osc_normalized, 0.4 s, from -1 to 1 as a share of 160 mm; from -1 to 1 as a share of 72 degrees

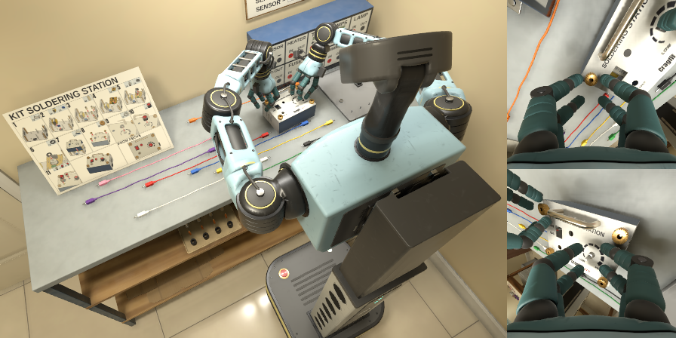R 530 -140 93, -14 48 -87, 25 -83 -50, 23, tips 19 -19 131, 19 20 131, -19 20 131, -19 -19 131. L 553 -9 88, -3 -5 -100, -83 -55 5, 22, tips 19 19 131, 19 -19 131, -19 -18 131, -19 18 131. Base. Camera -211 353 963, 51 -20 -84, -43 -90 -5

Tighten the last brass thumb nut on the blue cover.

[0.000, 0.000, 0.000, 0.000, 0.000, 0.000, 0.26, 0.000, 0.000, 0.000, 0.000, 0.000, 0.000, 0.000, 0.000, 0.000, 0.000, 0.000, 0.000, -0.027, -0.094, 0.037, -0.006, 0.084, 0.690, 0.78, 0.000, -0.035, 0.000, 0.000, 0.033, 0.000, 0.000, 0.032, 0.000, 0.000, -0.032, 0.000, 0.000, 0.000, 0.000]
